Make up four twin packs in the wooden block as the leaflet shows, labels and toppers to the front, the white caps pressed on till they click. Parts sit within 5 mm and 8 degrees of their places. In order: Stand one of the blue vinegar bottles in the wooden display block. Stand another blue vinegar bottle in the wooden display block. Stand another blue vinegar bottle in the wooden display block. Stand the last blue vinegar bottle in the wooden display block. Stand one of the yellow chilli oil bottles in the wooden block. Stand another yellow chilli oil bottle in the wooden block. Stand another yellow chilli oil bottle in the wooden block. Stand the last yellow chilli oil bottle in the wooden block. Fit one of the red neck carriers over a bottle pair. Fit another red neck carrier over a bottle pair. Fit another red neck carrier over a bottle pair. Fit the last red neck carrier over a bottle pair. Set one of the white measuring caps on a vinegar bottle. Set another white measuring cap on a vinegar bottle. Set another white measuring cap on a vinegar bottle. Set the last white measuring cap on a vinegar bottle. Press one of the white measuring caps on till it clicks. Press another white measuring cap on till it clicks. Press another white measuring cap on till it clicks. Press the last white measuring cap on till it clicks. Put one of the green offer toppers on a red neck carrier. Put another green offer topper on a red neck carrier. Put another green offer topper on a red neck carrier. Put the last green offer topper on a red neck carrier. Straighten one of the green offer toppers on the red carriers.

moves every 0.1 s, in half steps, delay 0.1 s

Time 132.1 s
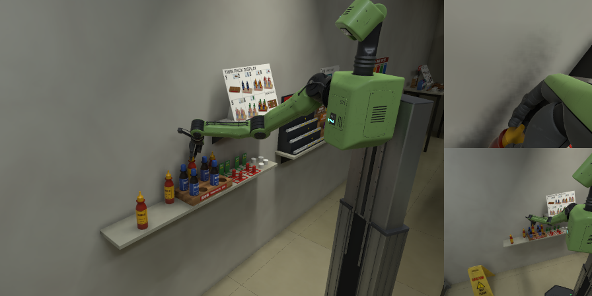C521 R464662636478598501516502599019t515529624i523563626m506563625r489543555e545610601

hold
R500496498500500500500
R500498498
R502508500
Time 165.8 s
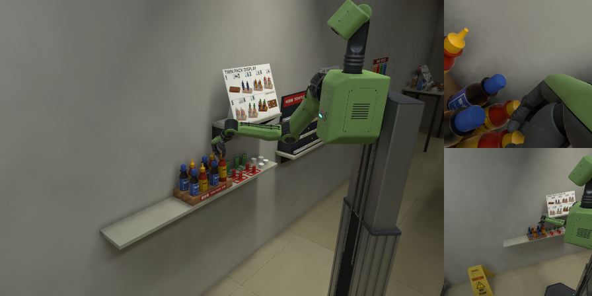C521 R501665651519595524427498568016t515530624i523557625m506564626r490543556e584623624

R505524496499496503500
R501518496499498503500
hold
hold
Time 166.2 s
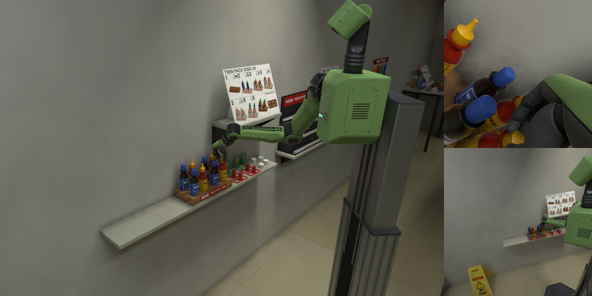C521 R502670651516596523425496567016t515530624i524557625m506564626r490543556e587624623

hold
R502500499
Rt500507499i500499500m500494498
R500502500t500501500i500501500m500499500
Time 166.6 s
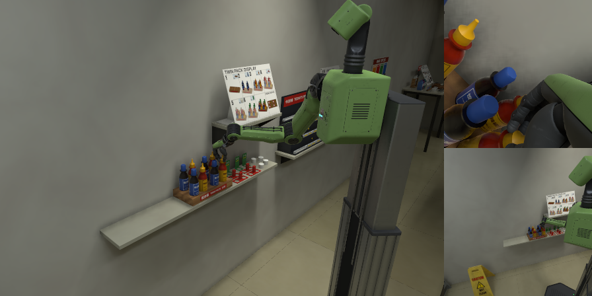C521 R502671650516596523426496567016t515530624i524557625m506564626r490543556e587624623

Rt500499500i500502500m500502500
Rt500498500i500503500m500503500
Rt500497499i500504500m500504499
R500502500t500492500i500512501m500507500r500499502
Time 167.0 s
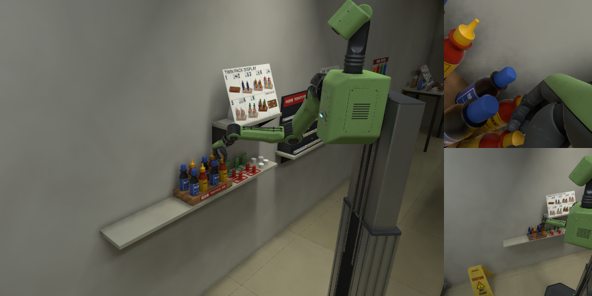C521 R502671650516596523426496567021t514527624i524559625m506566626r490543556e587624623

R496490495t500489500i500514501m500508500r500499505
R492470488t500492500r500499505
R489452485t501498501i500506500r500499505
R492448488504502499500t501501500r500499505
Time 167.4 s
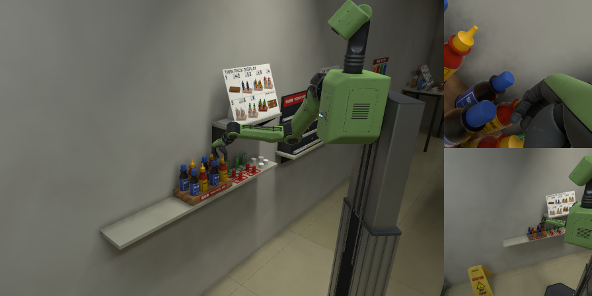C521 R501667649516596523426496567041t514517624i524573626m506574626r490542560e586624623

R496460493r500499505
R499480498t500501500
hold
R500500500
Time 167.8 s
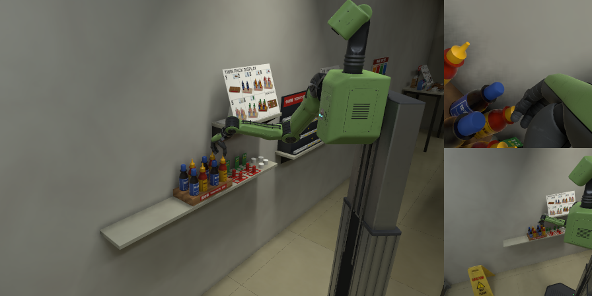C521 R500660648517595525426495567041t515519624i524574626m506575626r490540566e584623624

hold
Rt500499500i500502500m500499499
Rt500493501i499510501m499490495
Rt500482501i496520501m499477479
Rt500475500i495526499m500471461
Rt500476497i494521497m501480456
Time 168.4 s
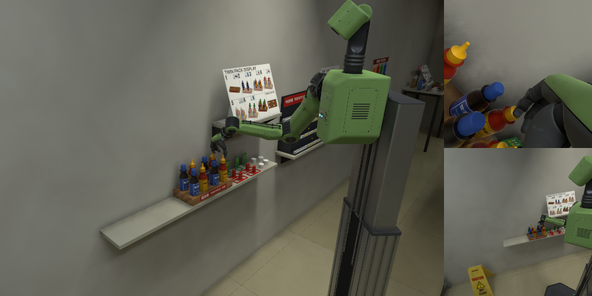C521 R500660648517595525426496567050t515508626i522589627m505558613r490540566e584623624

Rt500484497i495512497m501492471
Rt500493498
Rm500500496
hold
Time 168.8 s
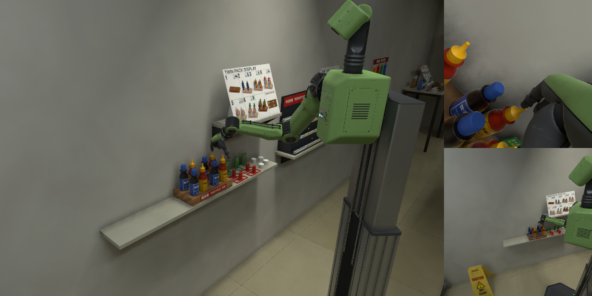C521 R500660648517595525426496567072t515488623i516605624m506544576r490540566e584623624

hold
R507498508505494496500t500501500i499496501
R516500516510488491500t500510502i499484502
R525514526512482486500t500512501i500483501
R529530531512482486500t500515501i500487501
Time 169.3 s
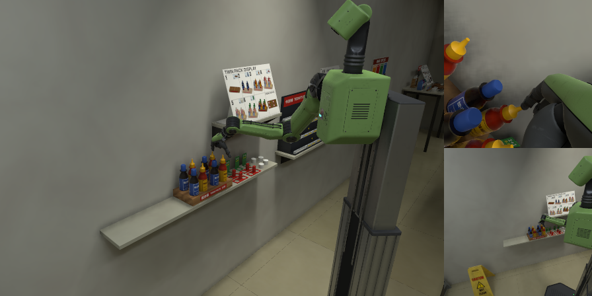C521 R502660650518594528423496564067t515490624i515600625m506544574r490540566e586622625

R534552535508488491500t500511500i500489500
R539568536t500511500i500488500
R549572543499504504500t500512500
R557568555499508511500t500511500i500488500
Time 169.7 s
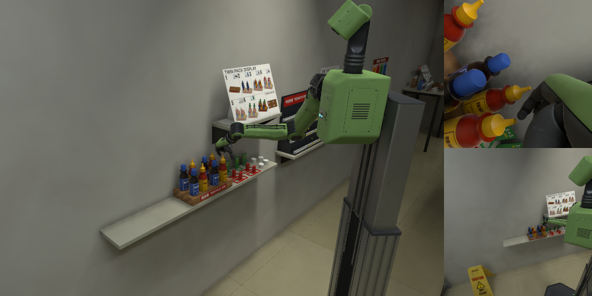C521 R509670657522591535418498557042t515506625i515582626m506544574r490540566e592621628

R566562565498510515500t500510500i500490500
R574556569497508518500t500509500i500495500
R580546574497506518500t500509500i500496500
R582540575495504516500t500502499i500494499
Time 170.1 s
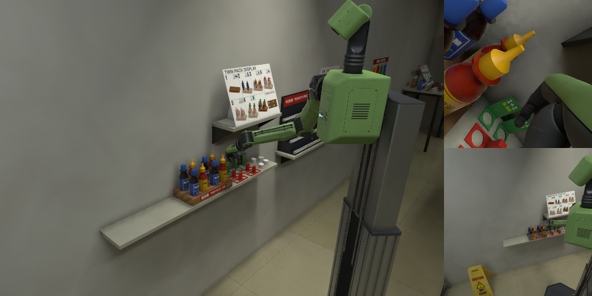C521 R522684670515593533422491562023t515519625i515570626m506544574r490540566e604617634

R584534574491504518500t500502500i500498500
R586530574488504516500t500503499i500496499
R581526571488504514500t501510498i501492498m500500498r500500498
R575524565487504512500t500501500i500499500m500499500r500500501
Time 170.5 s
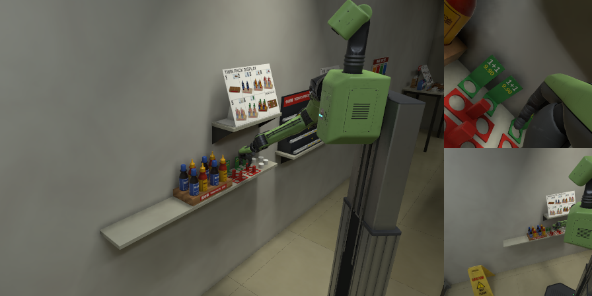C521 R539691685505596527425485565017t515523624i515567625m506544574r490540566e614606641

R558518551490504509500t500504499i500496499m500500499r500500499
R542512535494504506500t499497501i499506501m500500501r500500501
R521506519497502503500
hold
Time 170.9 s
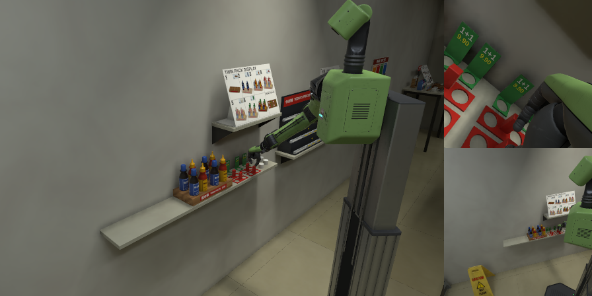C521 R551696696499598520428486568010t515528623i516563624m506544573r490540565e617603643

hold
hold
R498514501t500504500i500497500
R499526503500502500500t500505500i500496500
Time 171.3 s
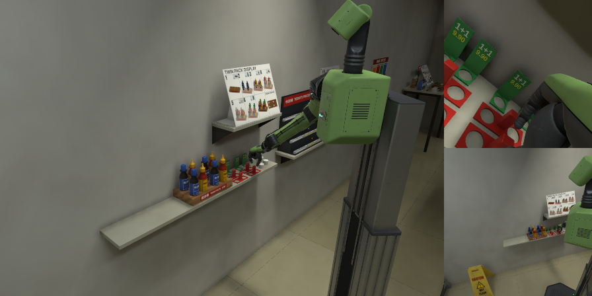C521 R552696697498598519428486568015t515526624i515568625m506544574r490540566e617603643

R499528504
R499518504500500500500t500504500i500496500
R499510503t500503500i500496500
Rt500503500i500496500
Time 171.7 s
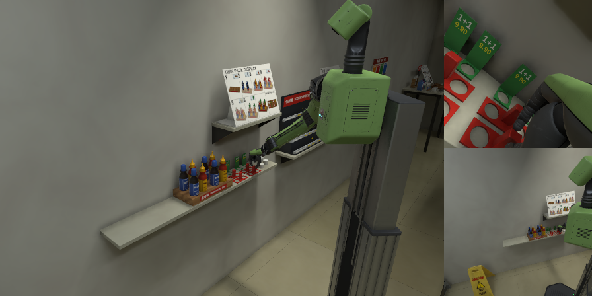C521 R552701698498598519429485569008t515531624i515564625m506544574r490540566e615608639

R500500500500500500500t500503500i501496500
R500498500t500504500i501495500
Rt500501500i500499500
Rt500505498i500495498m500500499r500500499
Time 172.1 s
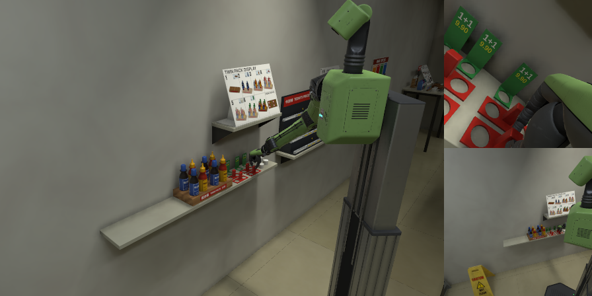C521 R552701698498598520429485569004t515533624i516560626m506544574r490540566e614609639

Rt501509497i501491497m500500497r500500497
R499498498i501491497
R497486497t501510497i502491497m500500497r500500497
R493472492m500500497r500500497
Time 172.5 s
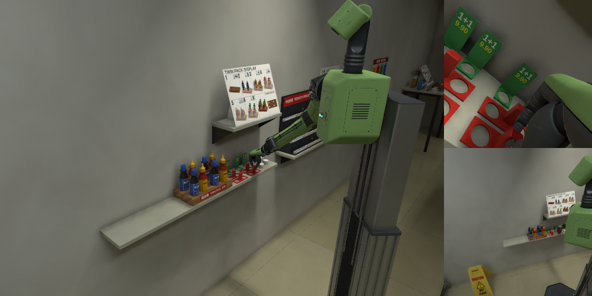C521 R552701698498598520429485569002t515534624i516559625m506544572r490540563e614609639

R483458478500498500500m500500497
R469450461m500500497r500500497
R459442444
R455440428502500499500m500500497r500501497
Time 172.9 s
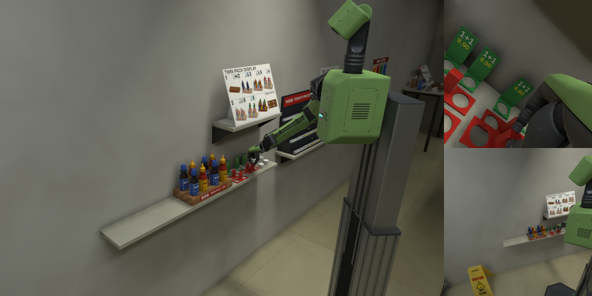C521 R548693694498598519428485568002t515534624i517559625m506544568r490540560e617601644

R452446419504500499500
R454454412503502501500
R454460407503504501500m500500497r500501498
R454462407503506501500
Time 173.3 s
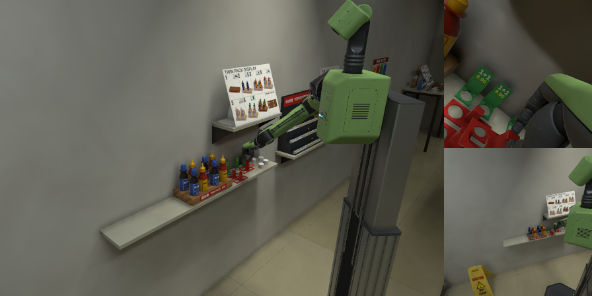C521 R538682678498598521429484568002t515534624i517559625m506544566r490541557e616594648

R454462407501506502500
R452458408501506502500
R450456413498504501500
R445456419
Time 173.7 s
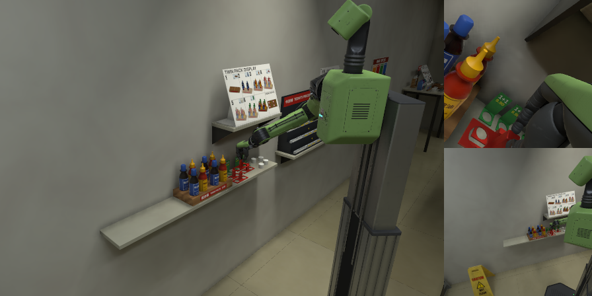C521 R529673659498597523432482571002t515534624i517559625m506544563r490542556e615602644

R439450425497502499500
R435444432497502499500
R432434450
R431428473502496499500t502509497m500501499r500501500
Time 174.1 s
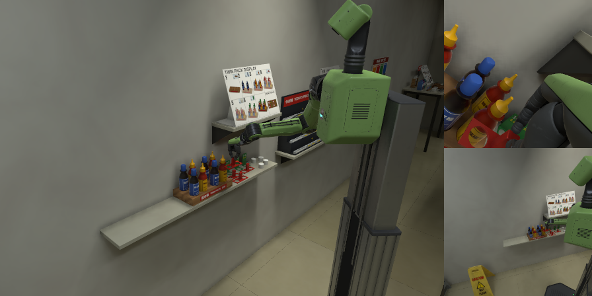C521 R516663643499598521433484573002t515534624i517559625m506544563r490542556e606616634

R432438503506494500500
R437458526507496502500
R451488532503498503500
R470512524499500503500
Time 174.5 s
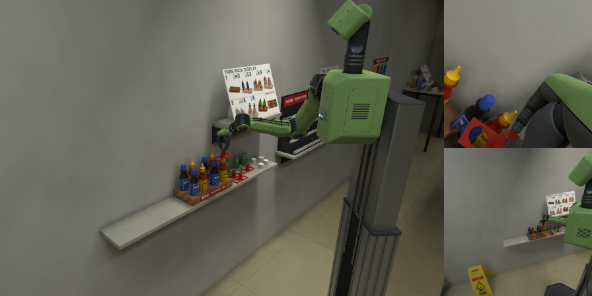C521 R502650642498597524431482570003t516535624i517559625m506545562r490543556e592620629

R487514512
hold
hold
R503500501
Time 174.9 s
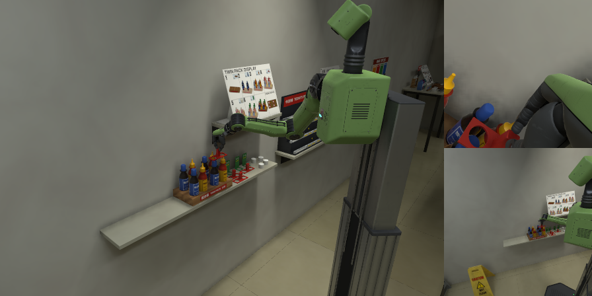C521 R498652645497597523431481570003t516535624i517559625m506545562r490543556e590620628

hold
R504504501498502501500
R506508498
R504516499497502499500
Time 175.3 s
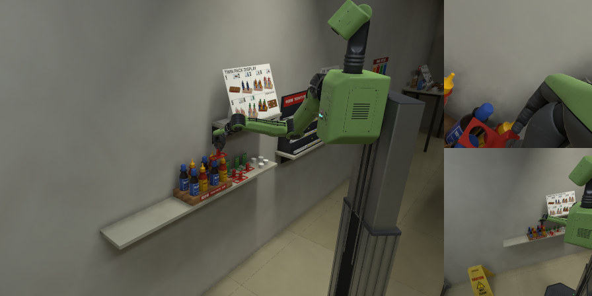C521 R498653645497597523432481571003t516535624i517559625m506545562r490543556e590620629

R503526501497500499500
R501532502496500499500
R498532501496500499500
R498530501
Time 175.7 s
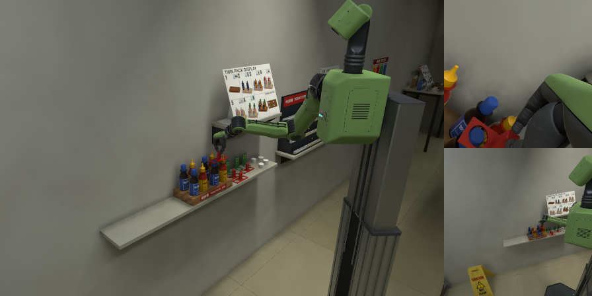C521 R499657645498598521432483571003t516535624i517559625m506545562r490543556e591621627

R498526501497498499500
R500518500
Rt502509497i500491497
hold
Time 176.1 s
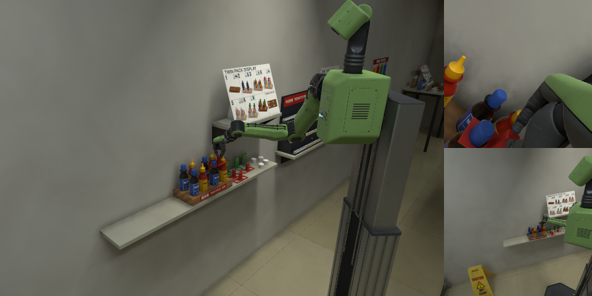C521 R499663646498598519431485571003t516535624i517559625m506545562r490543556e591623626

hold
hold
R500502500t502507498i501493498
Rt500502499i500498499
